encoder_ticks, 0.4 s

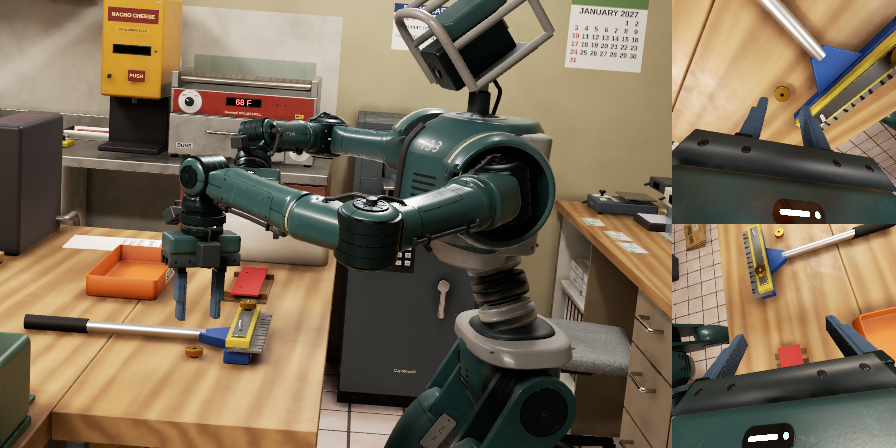R joints 87 60 -83 120 -74 55 -22, 415 -103 141, 13 65 -75, 98 -20 0, 110. L joints 80 42 -76 92 -97 98 -24, 501 214 73, 0 0 -100, -96 -30 0, 44. Torso joints 385. Base. Camera 565 1830 518, -16 -97 -18, -99 15 7
3039,2732,1101,3417,1203,2676,1793,110,2959,2530,1186,3100,942,3161,1773,44,385,0,0,2048

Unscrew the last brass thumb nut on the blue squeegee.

3039,2732,1101,3417,1203,2676,1793,110,2983,2511,1184,3157,967,3180,1308,44,385,0,0,2048
